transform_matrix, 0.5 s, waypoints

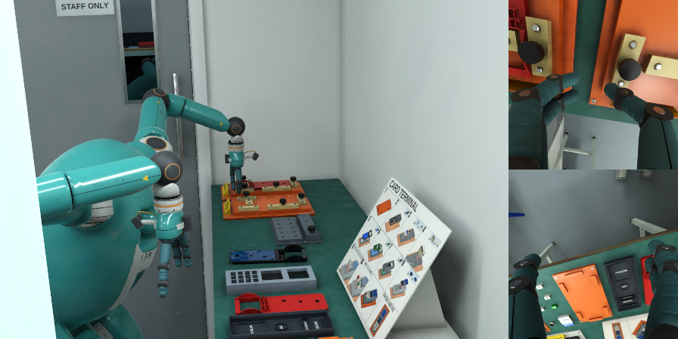R 326 -368 171, 0 1 -100, 0 100 1, 126, tips 0 -75 146, 12 74 147, -12 74 147. L 256 655 61, -1 6 -100, 34 -94 -6, 30, tips 0 22 144, 12 -25 147, -12 -25 146. Base. Camera 725 -1564 720, -17 95 -25, 98 17 -4
right matrix: -1.000 0.001 -0.001 0.326 0.001 1.000 0.013 -0.368 0.001 0.013 -1.000 0.171; gripper: 0.126; thumb: 0.000 -0.075 0.146; index: 0.012 0.074 0.147; middle: -0.012 0.074 0.147
left matrix: 0.940 0.341 -0.015 0.256 0.341 -0.938 0.057 0.655 0.006 -0.058 -0.998 0.061; gripper: 0.030; thumb: 0.000 0.022 0.144; index: 0.012 -0.025 0.147; middle: -0.012 -0.025 0.146
base: 0.000 0.000 0.000

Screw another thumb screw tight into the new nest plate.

right matrix: -1.000 0.001 -0.002 0.326 0.001 1.000 0.013 -0.368 0.002 0.013 -1.000 0.171
left matrix: 0.941 0.339 -0.017 0.307 0.339 -0.939 0.057 0.654 0.004 -0.059 -0.998 0.060; gripper: 0.035; thumb: 0.000 0.030 0.147
base: 0.000 0.000 -0.001
